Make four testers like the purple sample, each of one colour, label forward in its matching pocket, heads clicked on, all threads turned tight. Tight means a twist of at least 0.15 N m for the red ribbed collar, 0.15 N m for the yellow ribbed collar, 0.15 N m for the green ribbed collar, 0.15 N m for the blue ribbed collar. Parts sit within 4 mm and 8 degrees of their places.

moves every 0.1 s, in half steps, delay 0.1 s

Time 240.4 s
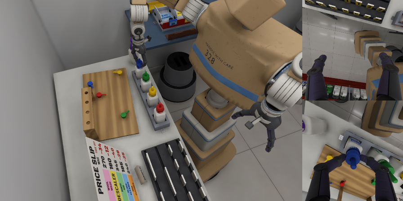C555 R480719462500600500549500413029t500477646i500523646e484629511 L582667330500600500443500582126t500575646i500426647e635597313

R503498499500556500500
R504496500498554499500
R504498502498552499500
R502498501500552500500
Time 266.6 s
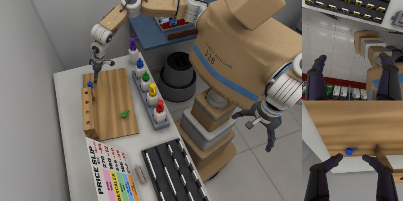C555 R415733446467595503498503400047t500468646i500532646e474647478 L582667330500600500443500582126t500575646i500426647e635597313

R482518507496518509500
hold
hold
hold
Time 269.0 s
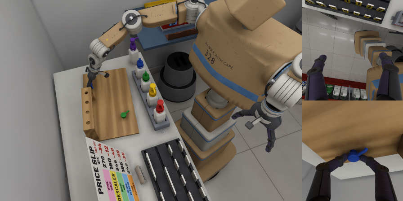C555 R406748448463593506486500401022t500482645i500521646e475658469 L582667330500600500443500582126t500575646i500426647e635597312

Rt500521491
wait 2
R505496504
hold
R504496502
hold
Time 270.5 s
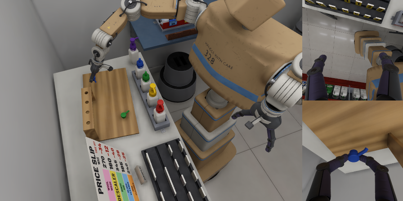C555 R421730450463593508479500402021t500483645i500521645e474643485 L582667330500600500443500582126t500575646i500426647e635597312

R603434514501516498500e512444533
R605434515501516498500e515430520
R606434517501518498500e519422506
R606434517501518498500e525416498
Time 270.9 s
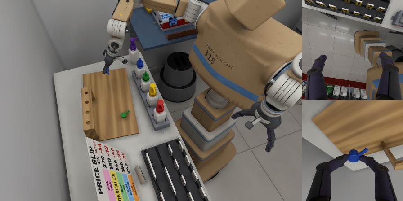C555 R443716453464592512468499405021t500483645i500521645e477629492 L582667330500600500443500582126t500575646i500426647e635597312

R606434517502518496500e531414489
R602436516503516497500e536414483
R590444515503516497500e539418480
R569458512503512499500e533440484
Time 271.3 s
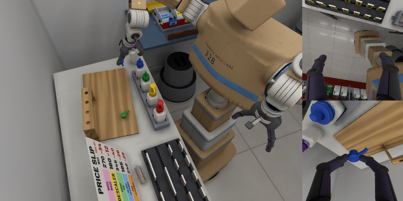C555 R461705456465592515459499409021t500483645i500521645e485611490 L582667330500600500443500582126t500575646i500426647e635597313

R542474509501508498500e520468493
R522486505e508486497
R507494503
hold
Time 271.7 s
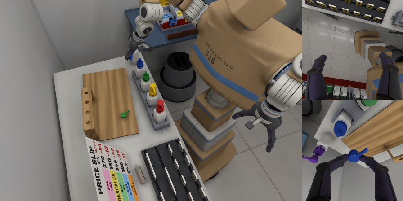C555 R469700457466592517454500411021t500483645i500521645e488607489 L582667330500600500443500582126t500575646i500426647e635597312

hold
B499500500
B491502500
B477504501
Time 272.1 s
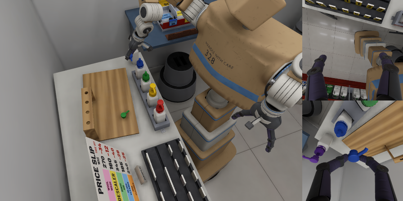C555 R469700458467593518454500411021t500483645i500521645e489607490 L582667330500600500443500582126t500575646i500426647e636597313

B468506502
B469506502
B480504501
hold
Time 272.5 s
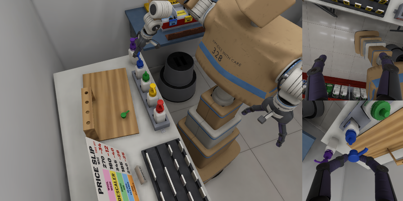C555 R482699463466592517455500411021t500483645i500521645e499607494 L596667336499600500442500582126t500575646i500426647e648597318

hold
hold
hold
hold
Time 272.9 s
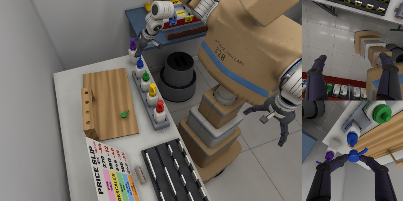C555 R480700462467593518455501411021t500483645i500521645e499607494 L593667335500600500442500582126t500575646i500426647e647597318

hold
hold
hold
hold
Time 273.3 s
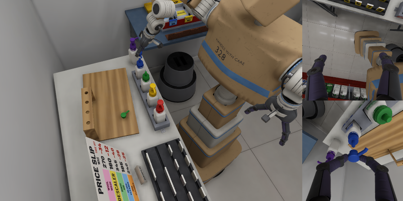C555 R481700462466593517455500411021t500483645i500521645e499607494 L595667335500600500442500582126t500575646i500426647e647597318

hold
R505506504
R505518504
R503528503500502500500
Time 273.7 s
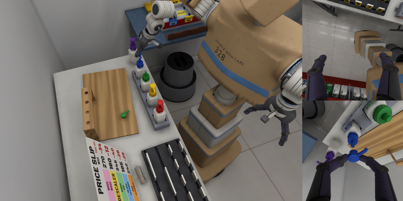C555 R481702463466593517455500411021t500483645i500521645e499608494 L595667335500600500442500582126t500575646i500426647e647597318

R501530503
R501524503
R504514502
R504506502
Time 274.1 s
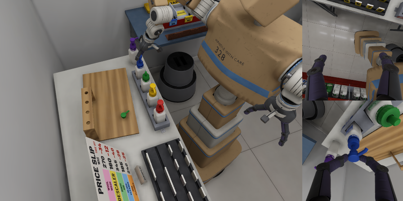C555 R481707463467593518454501411021t500483645i500521645e496611492 L594667335500600500442500582126t500575646i500426647e647597318

hold
hold
hold
hold
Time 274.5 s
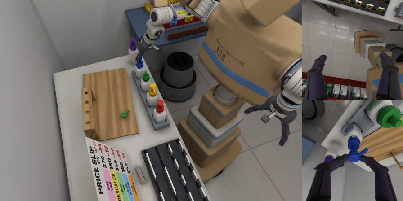C555 R481708463467593518454501411021t500483645i500521645e496611492 L594667335500600500442500582126t500575646i500426647e647597318

Rt500535478i500448463
hold
hold
R502512501
